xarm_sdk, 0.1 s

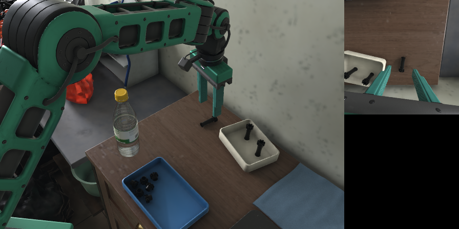R 676 548 82, 7 4 -100, -58 81 -1, 60. Camera 636 -154 720, -7 71 -70, 99 10 0
arm.set_servo_cartesian([676.5, 548.1, 82.4, -179.6, 4.9, -144.2])
arm.set_gripper_position(398)

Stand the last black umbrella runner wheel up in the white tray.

arm.set_servo_cartesian([676.1, 549.1, 75.6, -180.2, 2.9, -144.3])
